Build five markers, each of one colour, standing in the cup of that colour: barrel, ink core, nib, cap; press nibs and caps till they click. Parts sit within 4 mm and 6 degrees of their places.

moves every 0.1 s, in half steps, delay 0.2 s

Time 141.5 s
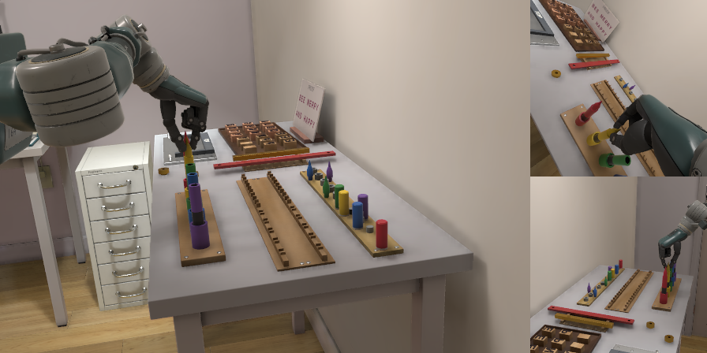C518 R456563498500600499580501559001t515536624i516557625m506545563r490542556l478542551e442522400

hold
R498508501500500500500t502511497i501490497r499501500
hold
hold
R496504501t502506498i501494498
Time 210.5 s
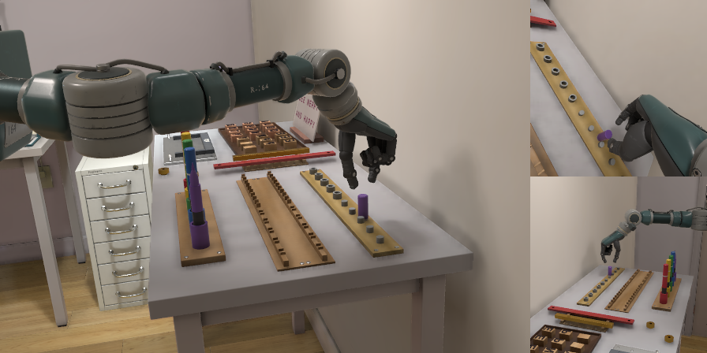C518 R535577473499600500581501559016t515525624i515568625m507543574r491540565l479539560e448529411

R498518501497500499500
R498530501
R497534503
R497532503
R499522503
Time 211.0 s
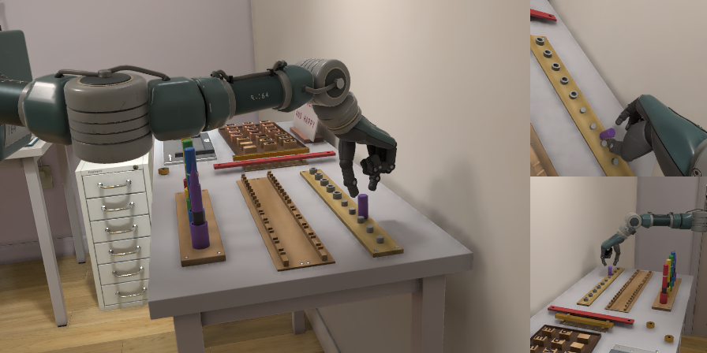C518 R535582473499600500581501559016t515525624i515568625m507543574r491540565l479539560e448532412

R498510501
hold
hold
Rt500503500i500497500
Rt500505500i500495500
Rt500505500i500494500
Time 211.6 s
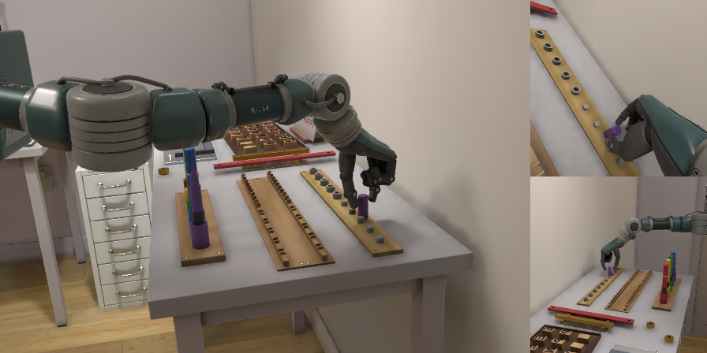C518 R535586473499600499581501559015t515526624i515568626m507543574r491540565l479539560e448533412

Rt500504500i500494500
Rt500504500i501494500
Rt500504500i501494500
Rt500502499i500497499
Rt501506498i501493497m500500498r500500499l500500498
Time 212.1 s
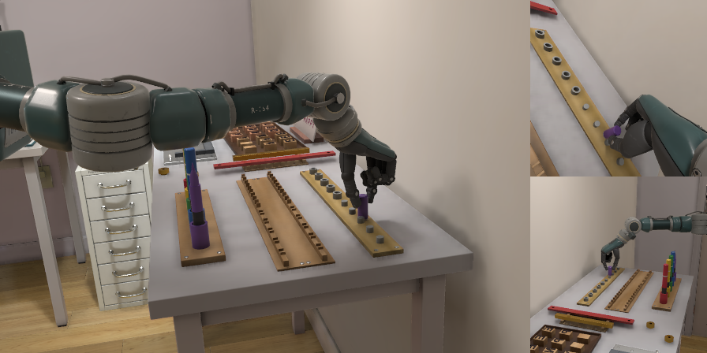C518 R535586473499600500581501559006t515531625i516561626m507543574r491540565l479539560e448533412

R499496503t501510497i501490496m500500497r500500497l501500497
R499484503m500500497
R494466502t501511497m500500497r500500497l501501497e501480497
R473444494m500500497r500500497
R450430487m500500497l500500498
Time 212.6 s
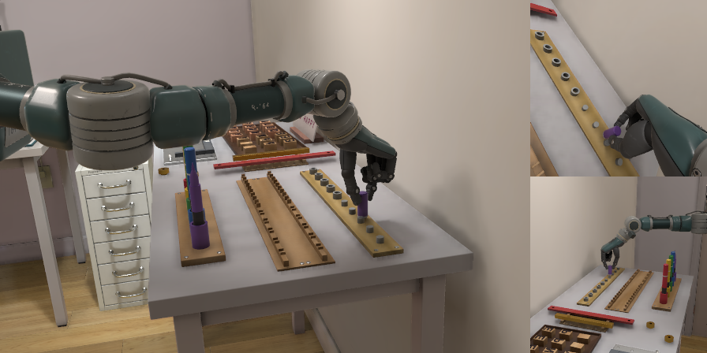C518 R535584473499600500581501559005t515531624i516559625m507543571r491540563l479539557e448533412

R429430481m500500497r499500497l500500498
R417436476
R412442476m500500497r500501497l500501498
R410446474e453476437
R406448475m500500497l500501498e448476441
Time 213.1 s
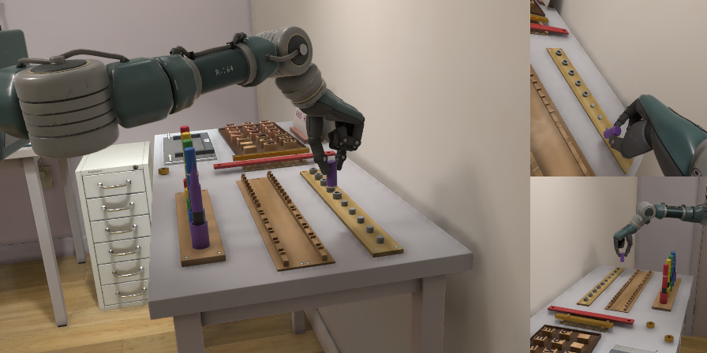C518 R516565467500600499581500558005t515531624i516559625m507544567r490540558l479540553e438524395

R404450476e444476444
R404452474m500501498r499501499l500501499
R404456474
R402460475
R402464475t502510497r500502499
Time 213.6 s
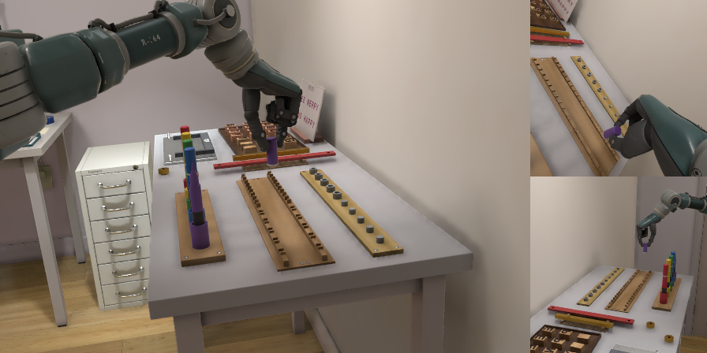C518 R491552460500600499581500558005t515531624i516559625m507545563r490541557l478541551e423518380

R402472477
R407482479
R428494485
R453502492
R478504497
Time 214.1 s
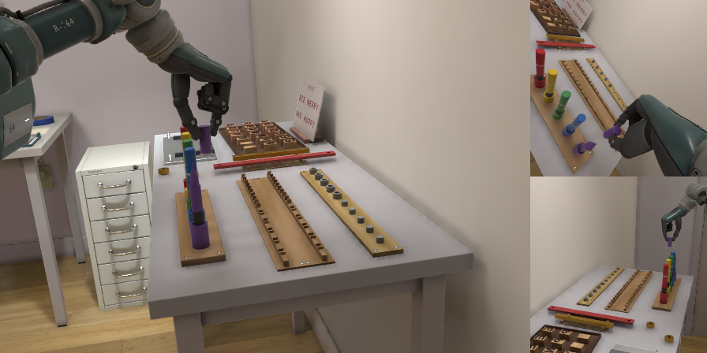C518 R468546453500600499581500558005t516532624i516559625m507545563r490543556l478542551e406518371

hold
R499498503501498502500
hold
hold
R496504501499500498500
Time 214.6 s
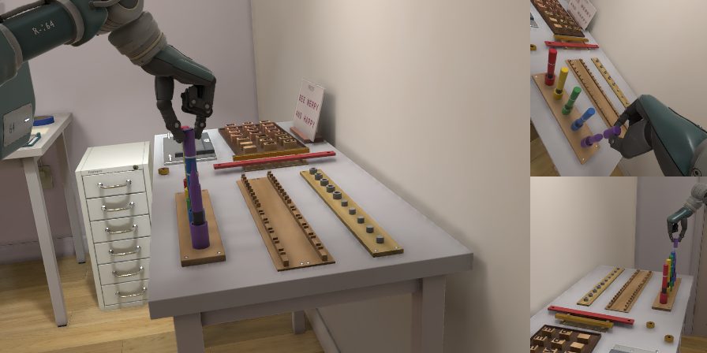C518 R465547453499600500581501559005t516532624i516559625m507545563r490543556l478542551e404518370

R496512501499500496500
R498522501
R499528503
R499532503
R499532503t500507498i501493498
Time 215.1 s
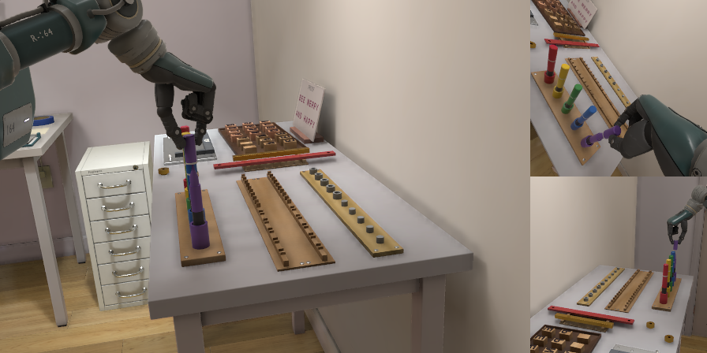C518 R465551452500600499581500559005t516532624i516559625m507545563r490543556l478542551e403519369

R496526501t500502499i500498499
R497520503t500499500i500501500
R499512503t500499500i500501500
Rt501498500i500502500
Ri500502500
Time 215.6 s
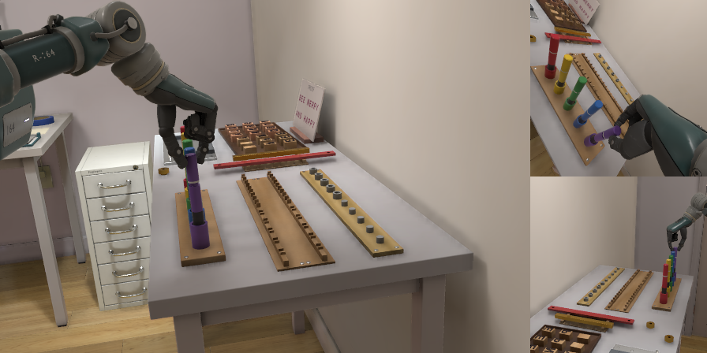C518 R465557452500600499581500559008t515530624i516561625m507545563r490543556l478542551e402521369

Rt500497500i499503500
R496496501t500499500m500499503r500499502l500499502
R496486501i500502500m500500504r500498506l500499503
R497476503501500502500t499502500i500497500m499499511r500497510l501498508
R499474503t499504500i500495500e501488502
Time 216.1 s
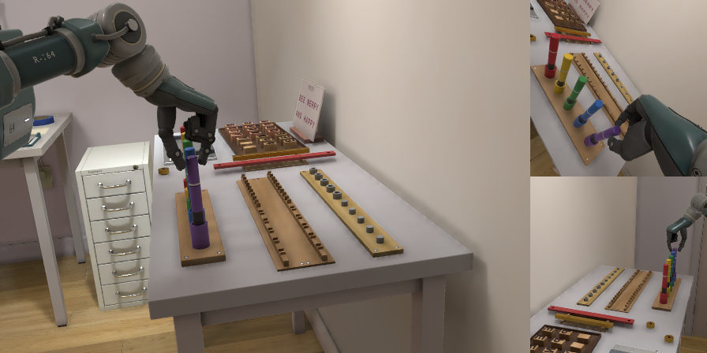C518 R465557452500600499581500559012t516528624i515564625m507544565r490542558l478541553e402521369

R499476503i500495500
R498484501t500504500i501494500
Rt500503500i501495500
R499500503t500503500i501494500
R499502503t500503501i501494500
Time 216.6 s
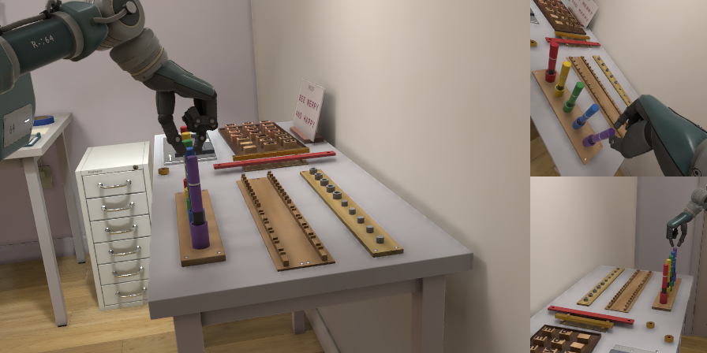C518 R465552452499600500581501559003t515533624i516557626m506543574r490540566l479539559e403519369

R499504503t500503500
R496506501t500504500
R496508501t500505500
R499510503t500505500i500499500
R499514503t500505500
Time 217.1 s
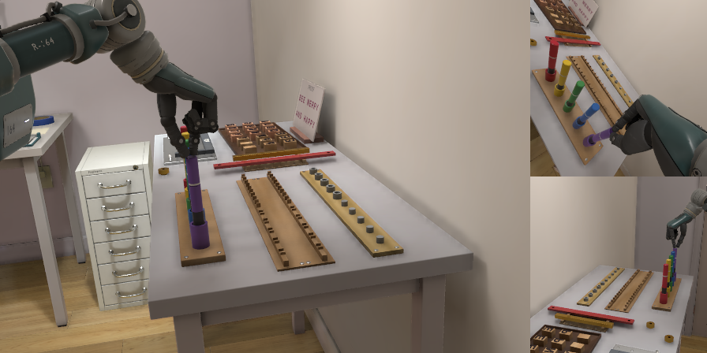C518 R465553452500600500581500559000t515537624i517551626m506543575r490540566l479539559e402519369

R498520501499502503500t500503499i500497499
R496524501t501508497i501492497m500500498r500501498l500500499
R496528501t502512496i502488496m500500497r500500497l500500497
Rt502513496i502489496m500500497
Ri502489496m500500497r500500497l501500497
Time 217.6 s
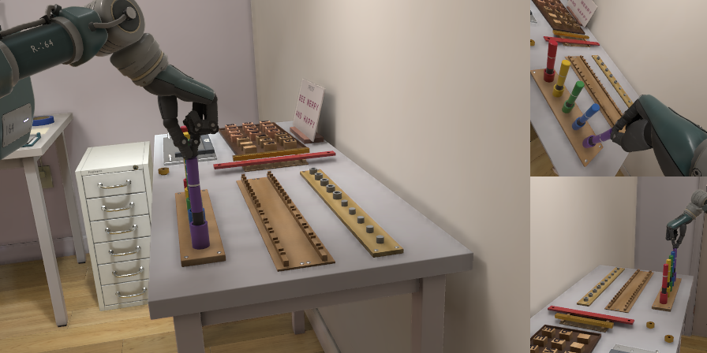C518 R465554453501600500581499558000t515538625i517549625m506543573r490540565l479539558e403520369

R497528499m500500497r500500497l501501498
Rm500500497r500500497l501501498
R496526499t501512496l500500498
R496512499t500503498i499500499m501500500r500501500l501500500
R500496500t500484500i498521502m500500504r500500503l500500502
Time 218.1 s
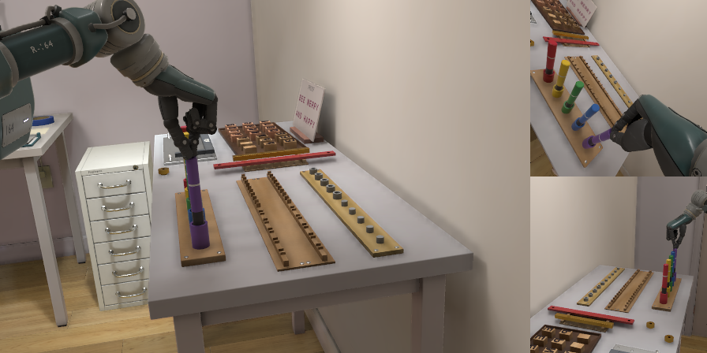C518 R465554453501600500581499558000t515539625i518548625m506543568r490540560l479540554e403520369

R523468505t500471500i497534501m500500506r500500504l500500503
R546440513t500473500i498531500r500500504l499500503
R562430516i499519499r500500502l500500502
R564436515r500500502l500500502e551476528
R548450512e537474524
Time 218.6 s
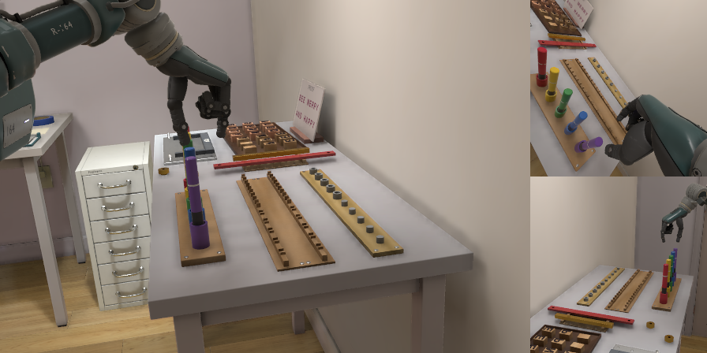C518 R474544454499600499581501558036t515511625i515582625m506543574r490540565l478540558e412517373

R530468507l500499501e521484514
R514484504
hold
hold
hold
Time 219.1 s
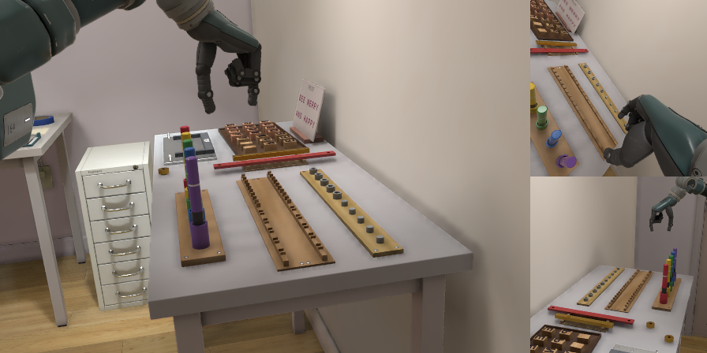C518 R482536456499600499581502559040t515509624i515584626m506543574r490540566l478539559e418513377

hold
hold
hold
hold
hold
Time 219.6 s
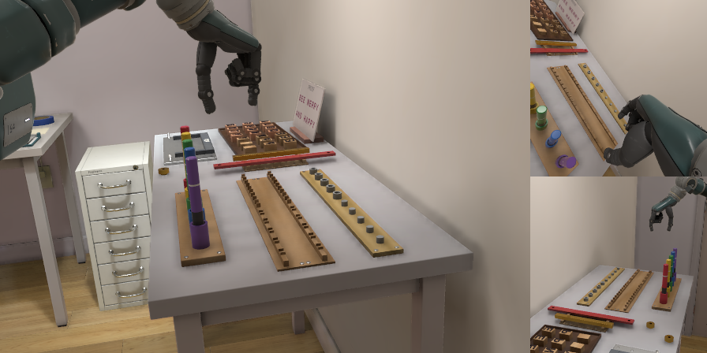C518 R482536456499600499581501558040t515509624i515584626m506543574r490540566l478539559e418513377

hold
hold
hold
hold
hold
